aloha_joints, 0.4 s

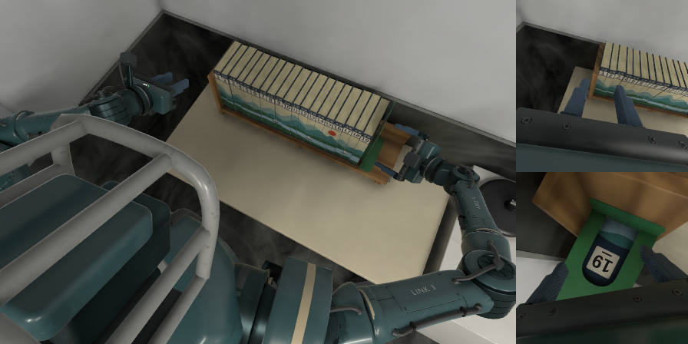R joints 74 64 -109 63 2 50 24, 557 -374 891, 51 74 -44, -77 17 -62, 110. L joints 69 65 -64 139 37 -73 -115, 479 200 1097, 85 -14 -51, -17 -99 -1, 39. Torso joints 417. Base. Camera 79 -181 1695, 34 17 -92, 30 -95 -7
[1.200, 1.136, -1.115, 2.422, 0.639, -1.268, -2.012, 0.35, 1.295, 1.110, -1.907, 1.101, 0.030, 0.868, 0.425, 1.00, 0.417, 0.000, 0.000, 0.000]

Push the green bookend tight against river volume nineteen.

[1.200, 1.136, -1.115, 2.422, 0.639, -1.268, -2.012, 0.35, 1.241, 1.034, -1.880, 1.079, 0.059, 0.809, 0.397, 1.00, 0.417, 0.000, 0.000, 0.000]
